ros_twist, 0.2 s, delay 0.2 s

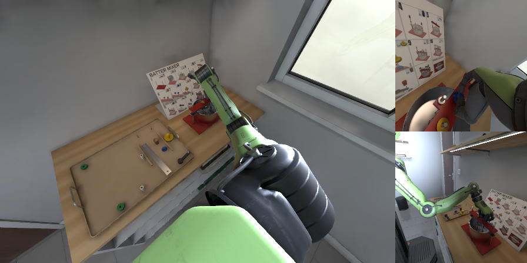R 538 -525 157, 3 -1 -100, 21 -98 2, 4, tips 19 33 106, 24 59 108, 6 45 63, -10 43 56. Base. Head -41 53. Camera 103 -47 655, 46 -40 -79, -65 -76 0

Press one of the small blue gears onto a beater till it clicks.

twist: {linear: {x: -0.008, y: 0.012, z: 0.004}, angular: {x: 0.00, y: -0.04, z: 0.00}}
gripper: {position: 0.000}
thumb: {thumb_x: 0.000, thumb_y: 0.000, thumb_z: 0.000}
index: {index_x: 0.000, index_y: 0.000, index_z: 0.000}
middle: {middle_x: 0.000, middle_y: 0.000, middle_z: 0.000}
ring: {ring_x: 0.000, ring_y: 0.000, ring_z: 0.000}
cmd_vel: {linear: {x: 0.000, y: 0.000}, angular: {z: 0.00}}
head: {pan: 0.00, tilt: 0.00}
